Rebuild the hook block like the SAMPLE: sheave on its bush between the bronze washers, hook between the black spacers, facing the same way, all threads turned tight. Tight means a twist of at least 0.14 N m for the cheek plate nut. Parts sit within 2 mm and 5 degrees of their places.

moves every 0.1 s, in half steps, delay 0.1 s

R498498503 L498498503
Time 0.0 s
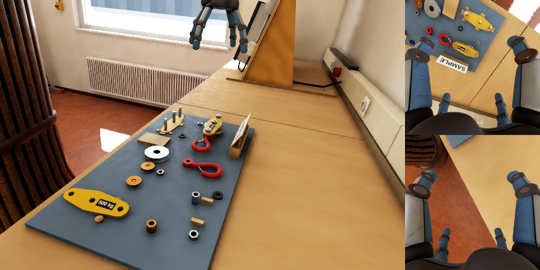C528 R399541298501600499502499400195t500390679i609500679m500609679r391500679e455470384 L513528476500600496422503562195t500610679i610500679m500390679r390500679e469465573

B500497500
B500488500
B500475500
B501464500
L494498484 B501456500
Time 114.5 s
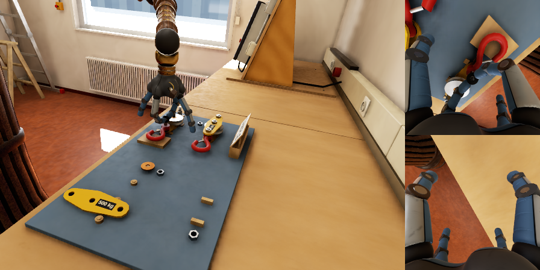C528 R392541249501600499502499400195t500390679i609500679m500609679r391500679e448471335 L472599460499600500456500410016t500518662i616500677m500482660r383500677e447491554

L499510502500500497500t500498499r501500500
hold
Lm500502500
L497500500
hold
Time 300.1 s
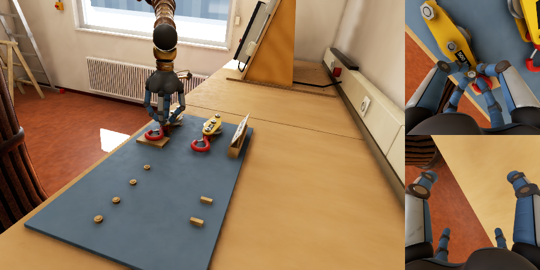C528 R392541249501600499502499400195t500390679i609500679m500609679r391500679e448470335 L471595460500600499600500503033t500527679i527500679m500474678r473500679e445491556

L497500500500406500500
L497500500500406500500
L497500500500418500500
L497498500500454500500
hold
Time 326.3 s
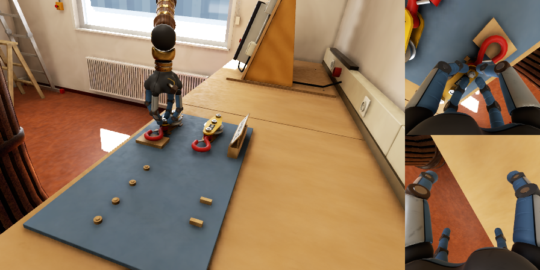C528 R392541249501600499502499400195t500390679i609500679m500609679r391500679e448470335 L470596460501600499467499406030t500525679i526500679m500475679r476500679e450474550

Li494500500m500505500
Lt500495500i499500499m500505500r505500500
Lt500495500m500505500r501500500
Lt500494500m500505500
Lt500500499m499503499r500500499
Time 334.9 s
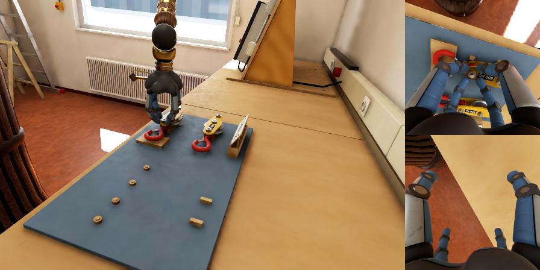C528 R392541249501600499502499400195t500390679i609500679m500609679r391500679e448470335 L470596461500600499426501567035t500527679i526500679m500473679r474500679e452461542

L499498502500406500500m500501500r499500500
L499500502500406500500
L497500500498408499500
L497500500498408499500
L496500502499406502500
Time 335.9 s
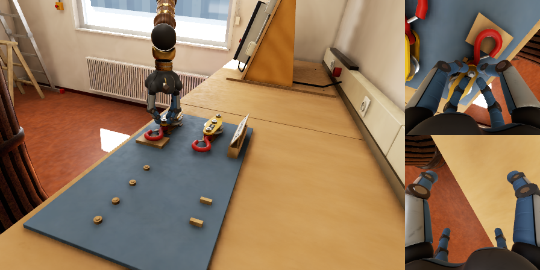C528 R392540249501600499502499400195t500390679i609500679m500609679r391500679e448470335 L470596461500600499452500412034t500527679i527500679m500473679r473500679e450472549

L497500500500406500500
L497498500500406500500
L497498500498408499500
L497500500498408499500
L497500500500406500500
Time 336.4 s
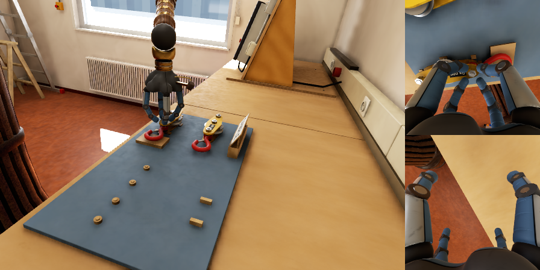C528 R392541249501600499502499400195t500390679i609500679m500609679r391500679e448470335 L470596461501600499538499408034t500527679i527500679m500473679r473500679e448478552

L499500502500406500500
L499498502500406500500
L497498500500406500500
L497500498500408500500
L497500500500408500500
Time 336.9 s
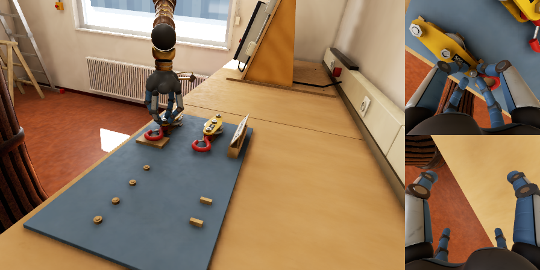C528 R392541249501600499502499400195t500390679i609500679m500609679r391500679e448470335 L470595461501600499596499473034t500527679i527500679m500473679r473500679e446486555

L497500500500410500500
L497498500500438500500
hold
hold
hold
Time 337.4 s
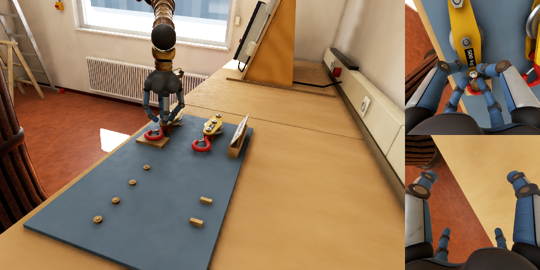C528 R392541249501600499502499400195t500390679i609500679m500609679r391500679e448470335 L470595461501600499596500527034t500527679i527500679m500473679r473500679e445492557

L499500502500500500500
L499498502
L497486500
L497472500
L499468504500492500500
L502470511500482500500
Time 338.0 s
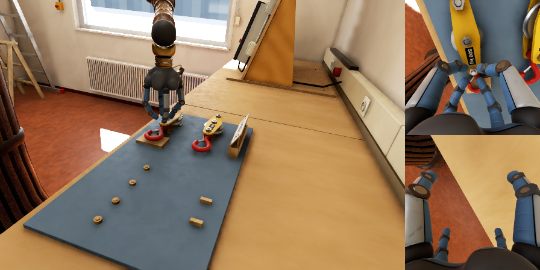C528 R392541249501600499502499400195t500390679i609500679m500609679r391500679e448470335 L470592461501600499596500528034t500527679i527500679m500473679r473500679e444490557

L505480518500474500500
L506492523500466500500
L507498525500462500500
L507500525500462500500
L507500525500464500500
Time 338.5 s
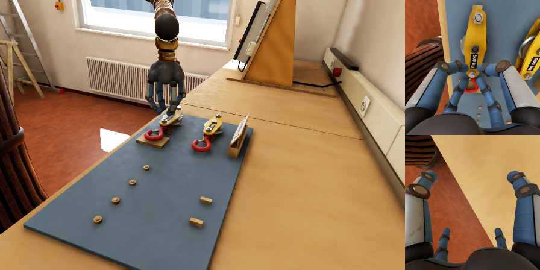C528 R392541249501600499502499400195t500390679i609500679m500609679r391500679e448470335 L472588466501600500584500555034t500527679i527500679m500473679r473500679e441488561

L507500525502464501500
L507498525502462501500
L507498525500462500500
L506498523500464500500
L506498523500464500500
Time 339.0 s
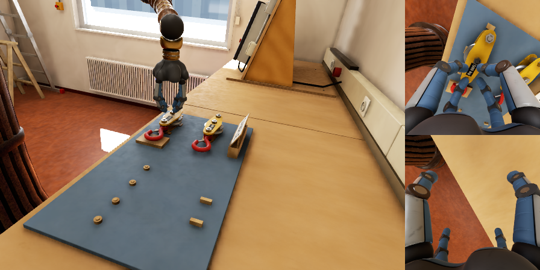C528 R392541249501600499502499400195t500390679i609500679m500609679r391500679e448470335 L475588473500600500559500581034t500527679i527500679m500473679r473500679e436490566

L507498522500466500500
L506500519500470500500
L504506515501478498500
L501514508501486498500
L499512504
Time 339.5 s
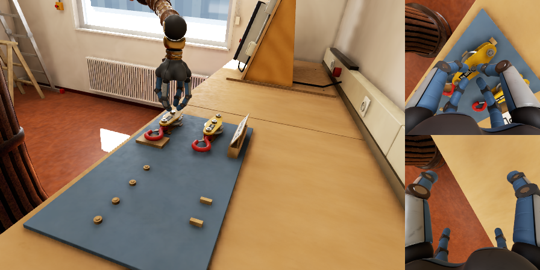C528 R392540249501600499502499400195t500390679i609500679m500609679r391500679e448470335 L477590478500600500535500594034t500527679i527500679m500473679r473500679e433491569

hold
L497498500500500500500
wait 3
L497500498
L497498498
hold
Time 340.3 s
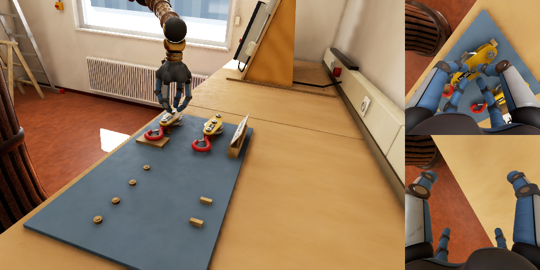C528 R392540249501600499502499400195t500390679i609500679m500609679r391500679e448470335 L477591478500600500533500594034t500527679i527500679m500473679r473500679e432493569

hold
hold
L497510500
L499522502
L499522502
L499516502
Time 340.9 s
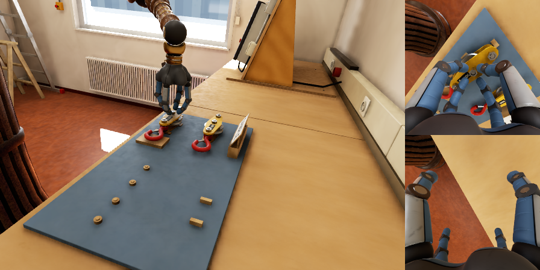C528 R392541249501600499502499400195t500390679i609500679m500609679r391500679e448470335 L477594478500600500533500594034t500527679i527500679m500473679r473500679e433494569

L497510500
hold
hold
hold
Lt500495500i495500500m500505500r505500500
L500498500
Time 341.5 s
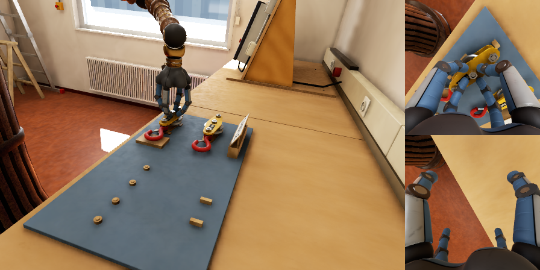C528 R392540249501600499502499400195t500390679i609500679m500609679r391500679e448470335 L477596479500600500533500594034t500527679i527500679m500473679r473500679e433496569

Lt500495500i495500500m500506500r505500500
Lt500495500i495500500m500506500r506500500
Lt500495500i495500500m500506500r505500500
Lt500497500i495500500m500506500r506500500
Lt500501500i494500500m500506500r506500500
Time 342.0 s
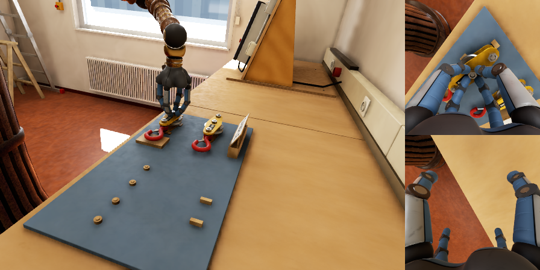C528 R392540249501600499502499400195t500390679i609500679m500609679r391500679e448470335 L477596479500600500533500594019t500520680i520500679m500481679r481500679e433496569

Lt500501499i499500499m500501499r506500499
Lt500495498i495500497m500505497r504500497
Lt500490496i489499494m500510494r509499494
Lt500487494i484500491m500516491r514499491
Lt500490495i487500493m500513493r511500494
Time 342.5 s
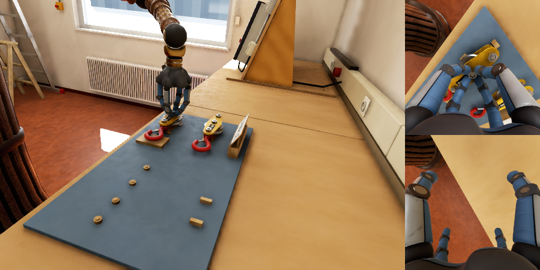C528 R392541249501600499502499400195t500390679i609500679m500609679r391500679e448470335 L477596479500600500533500594016t500519679i518500679m500483679r484500679e433496569

hold
Li487501493r511500494
L497498498500522500500m500513493
L498498499500562500500
L497498500500588500500t500490495i485501492m501514492r513499493
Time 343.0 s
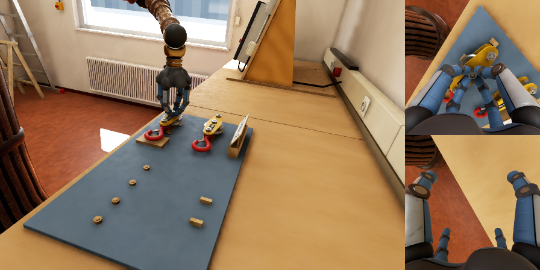C528 R392540249501600499502499400195t500390679i609500679m500609679r391500679e448470335 L477596479500600500546500589015t500519679i518500679m500484679r484501679e433495568

L497496500500594500500t500489494i484502491m501516491r515499492
L498498499500594500500t500488494i483502490m501517490r516499491
L500498500500596500500
L500496500500596500500r515498491
L500496500500596500500t500489494i483503490
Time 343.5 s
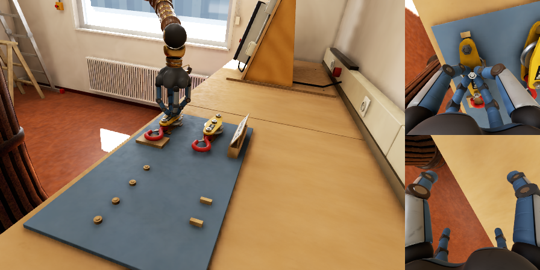C528 R392540249501600499502499400195t500390679i609500679m500609679r391500679e448470335 L477596479500600500598500519015t500518679i518499679m500483679r484501678e436487566

L500496500500596500500
L500496500500596500500
L500496500498594499500
L501496498498594499500
L501496498500596500500
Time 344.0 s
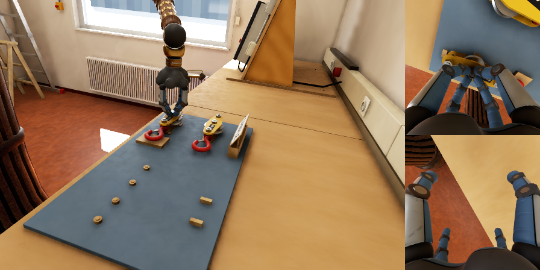C528 R392540249501600499502499400195t500390679i609500679m500609679r391500679e448470335 L477596479500600500575500434015t500518679i518499679m500483679r484500679e438480564

L501496498500596500500
L501496498498596499500
L500496497498596499500i483505490m502518490
L501496496500596500500
L501496496500596500500e509490491
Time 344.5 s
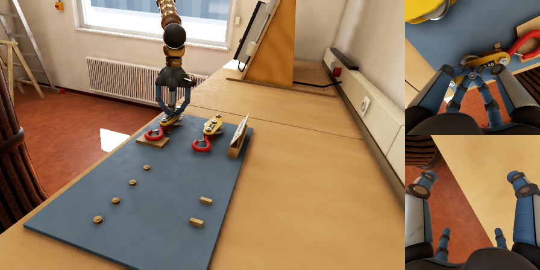C528 R392540249501600499502499400195t500390679i609500679m500609679r391500679e448470335 L477596479500600500492500400015t500518679i518499679m499483679r484500679e439474562

L501496496499596502500r516497490
L499496494499596502500
L499496494498596499500
L499496494498596499500m505517490
L498496496499596502500
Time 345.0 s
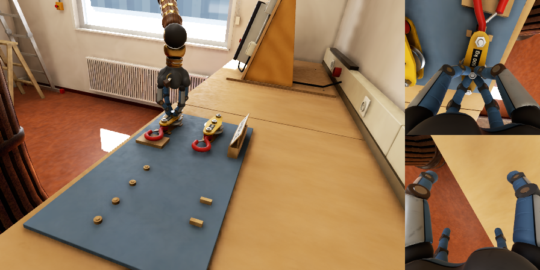C528 R392540249501600499502499400195t500390679i609500679m500609679r391500679e448470335 L477596479500600500416500446015t500518679i517499679m498483679r484500679e441470560

L498496496499596502500
L496496495500596500500
L496496495500596500500
L496496495499596502500
L498496496499584502500i484505491m500517491r517496490
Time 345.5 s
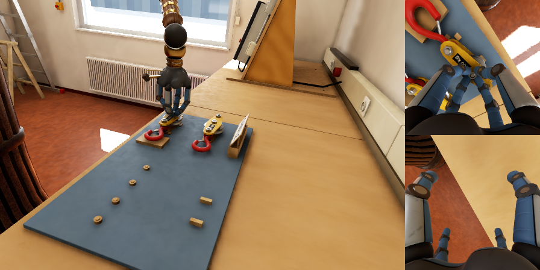C528 R392540249501600499502499400195t500390679i609500679m500609679r391500679e448470335 L477596479500600500406500534014t500518679i517499679m502484678r483500679e442466557

L498496496498548499500
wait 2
Lt500490495i485504492m499514493r515497492
Lt500495498i493502497m499507497r507499497
Lt500501500i501500500m500499500r499500500
L495496497
Lt500502499i502500499m500498499r498500499
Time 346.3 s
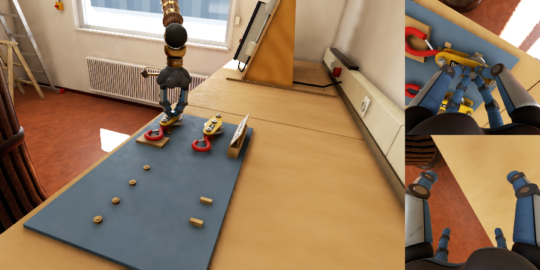C528 R392540249501600499502499400195t500390679i609500679m500609679r391500679e448470335 L477596479500600500421500561016t500519679i518500679m502484679r483501679e443464556

Lt500502499i502500499m500498499r499500499
L498498499t500503500i504500500m500496500r497500499
Lt500507500i507500501m499491501r493499500
Lt500505500r492499499
Lr495499500
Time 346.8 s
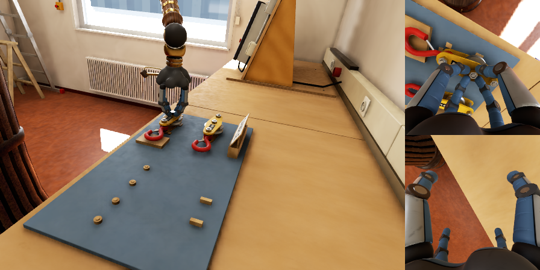C528 R392541249501600499502499400195t500390679i609500679m500609679r391500679e448470335 L477596478500600500420500561025t500524679i522500678m502479679r478500679e443464557

Li502500500m499498500r498500500
L497498500500472500500
L497498500500432500500
L497500500500410500500
L497500500500406500500
